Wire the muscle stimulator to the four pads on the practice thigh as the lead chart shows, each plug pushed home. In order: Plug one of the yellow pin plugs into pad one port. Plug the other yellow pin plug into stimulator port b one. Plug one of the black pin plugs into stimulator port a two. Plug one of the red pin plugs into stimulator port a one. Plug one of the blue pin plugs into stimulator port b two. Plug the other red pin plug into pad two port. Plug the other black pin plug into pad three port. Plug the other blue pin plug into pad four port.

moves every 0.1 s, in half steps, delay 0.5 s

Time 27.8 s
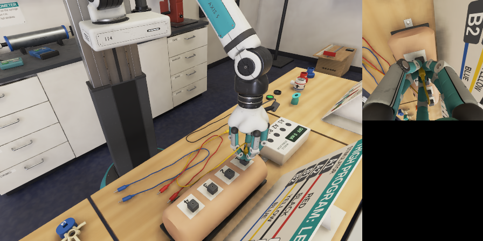C535 R537612362501599485460486410008t500484648i511497647m507509648r494508647l487497648e483482426

R498508499
R497506503
hold
hold
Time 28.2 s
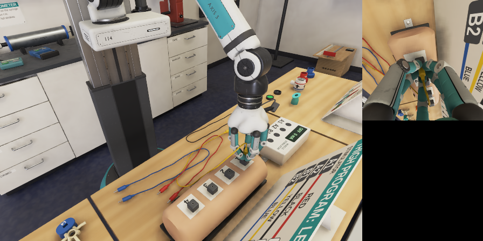C535 R537612362501599485460486410008t500484648i511497647m507509648r494508647l487497647e483482426

Rt500492499i508497500m505507500r495506500l492497500
Rt500489498
Rt500489498r495507500
Rt500491500i508497500m504506500r495507500l492498501
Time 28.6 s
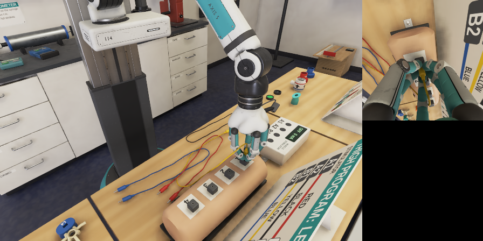C535 R537612362501599485460486410008t500484648i511497647m507509648r494508647l487497647e483482426

Rt500499500i505498500m502504499r496506500l497498500
Rt500503500i503499500
Rt500505500i500500501r499502501l501499499
Rt500504500
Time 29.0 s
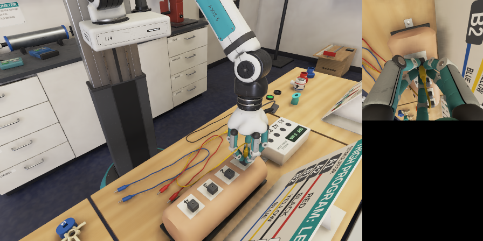C535 R537613362500599485460486410023t500475647i518495646m511514648r490512646l481495647e483483426

Ri499500500
hold
hold
R499488502499500502500
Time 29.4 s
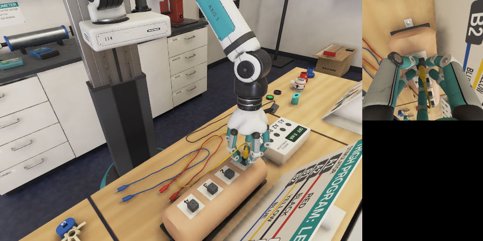C535 R537613362501599485460486410030t500476647i522493647m513518647r486518647l478493647e483483426

R500480504500500504500
R500478504502500505500
R499480506502500505500
R500478504502500505500
R500480504502500505500
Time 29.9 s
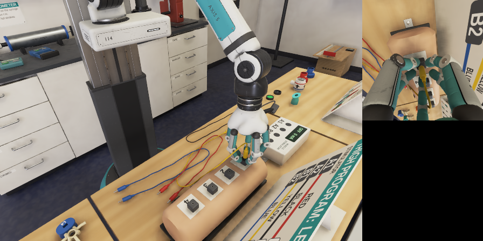C535 R537613362500599485460486410029t500477647i521493646m513518647r487518647l479493647e483482426

R498486504
hold
hold
hold
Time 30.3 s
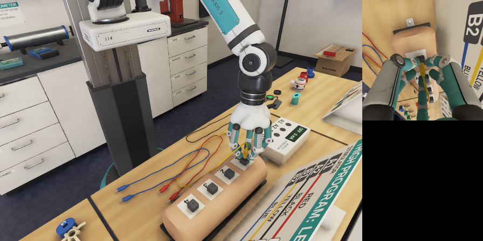C535 R538609363496599486460485409029t500478647i521493646m513518647r487518647l479493647e484481427

Rt500512501i492503500m495493500r505493500l508503500
hold
Rt500514499i492503500m495493500r505493500l508503500
Ri492503499m495493499r505493499l508502499
